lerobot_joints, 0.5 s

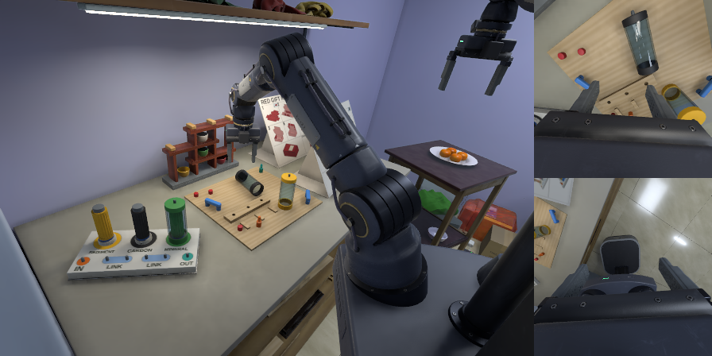R joints -40 26 -10 62 -13 102 29, 441 -64 486, 0 0 -100, 0 -100 0, 110. L joints 36 39 1 67 -19 64 -10, 482 541 166, 0 0 -100, 31 -95 0, 72. Torso joints 573. Base. Camera -374 374 603, 86 7 -50, 13 -99 8
{"right_j1.pos": -40.3, "right_j2.pos": 26.0, "right_j3.pos": -9.7, "right_j4.pos": 62.1, "right_j5.pos": -13.1, "right_j6.pos": 102.5, "right_j7.pos": 29.5, "right_grip.pos": 100, "left_j1.pos": 35.6, "left_j2.pos": 39.0, "left_j3.pos": 1.0, "left_j4.pos": 66.7, "left_j5.pos": -19.0, "left_j6.pos": 63.8, "left_j7.pos": -9.8, "left_grip.pos": 66, "t1.pos": 573.1, "forward.pos": 0.0, "left.pos": 0.0, "turn_left.pos": 0.0}

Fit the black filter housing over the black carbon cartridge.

{"right_j1.pos": -40.3, "right_j2.pos": 26.0, "right_j3.pos": -9.7, "right_j4.pos": 62.1, "right_j5.pos": -13.2, "right_j6.pos": 102.5, "right_j7.pos": 29.5, "right_grip.pos": 100, "left_j1.pos": 39.1, "left_j2.pos": 44.9, "left_j3.pos": 9.1, "left_j4.pos": 60.6, "left_j5.pos": -25.2, "left_j6.pos": 65.6, "left_j7.pos": -50.0, "left_grip.pos": 66, "t1.pos": 573.1, "forward.pos": 0.0, "left.pos": 0.0, "turn_left.pos": 0.0}
